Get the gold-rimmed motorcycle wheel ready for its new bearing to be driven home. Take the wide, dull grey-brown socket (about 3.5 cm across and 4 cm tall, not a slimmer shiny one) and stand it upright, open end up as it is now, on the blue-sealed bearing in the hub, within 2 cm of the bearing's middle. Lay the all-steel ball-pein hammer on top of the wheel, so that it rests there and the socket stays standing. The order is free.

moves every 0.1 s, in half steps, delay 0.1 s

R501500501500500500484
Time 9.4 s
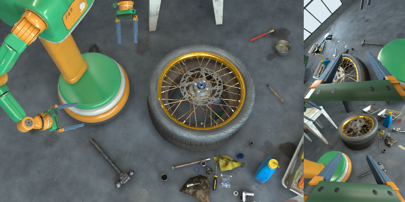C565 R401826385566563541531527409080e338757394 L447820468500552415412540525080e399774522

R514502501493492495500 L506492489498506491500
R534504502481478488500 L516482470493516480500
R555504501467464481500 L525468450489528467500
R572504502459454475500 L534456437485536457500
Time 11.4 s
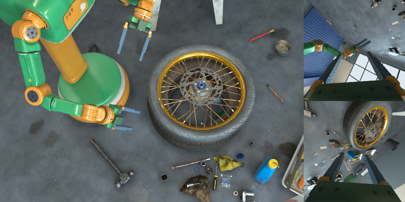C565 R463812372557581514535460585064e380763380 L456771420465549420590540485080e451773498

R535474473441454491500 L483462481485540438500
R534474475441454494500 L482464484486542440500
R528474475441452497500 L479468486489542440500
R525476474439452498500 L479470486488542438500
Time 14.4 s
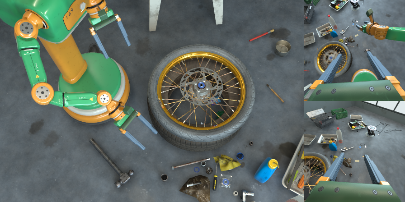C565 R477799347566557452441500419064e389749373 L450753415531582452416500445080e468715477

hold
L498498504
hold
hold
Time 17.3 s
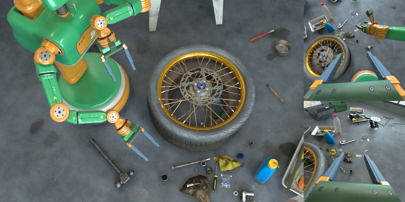C565 R477845347566557452441500419064e389794373 L450800415531582452416500445080e469761477

R499542501e501544501 L500542503e501544501
R499540501e501542501 L500542503e501544501
R499538501e501540501 L499540501e500542500
R501536501e503538500 L499536501e500538500
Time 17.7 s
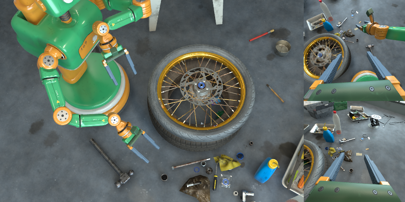C565 R477853347566557452441500419064e389801373 L450808416531582452416500445080e469768477

R501540501e503540500 L500540500e500540500
R499540501e500542500 L500542500e501544501
R499540501e500542500 L500540503e501544501
R499540501e501542501 L500540503e501544501
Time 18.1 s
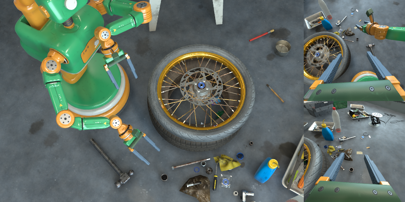C565 R477862347566557452441500419064e389810373 L450817415531582452416500445080e469776477

R500540500e501542501 L499540501e501542501
R500540500e501542501 L499542501e500542500
R500538503e501540499 L499540501e501542501
R500542503e500544500 L500544503e501544501
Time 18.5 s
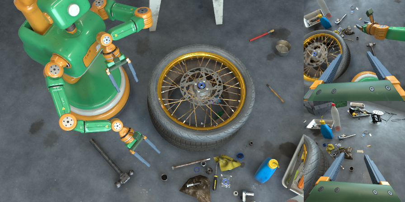C565 R477871347566557452441500419064e389819373 L450825416531582452416500445080e469785477

R499542501e500544500 L500542503e501544501
R499540501e500542500 L500540500e500544500
R500540500e500542500 L500540500e500544500
R500544500e501546501 L499544501e501546501
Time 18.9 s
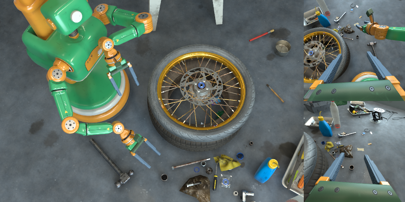C565 R477879347566557452441500419064e389828373 L450834415531582452416500445080e469794477

R500544500e501546501 L499546501e501546501
R499542501e501544501 L499544501e501544501
R500540503e501542501 L500540503e501542501
R500538503e500540500 L500538503e501540501
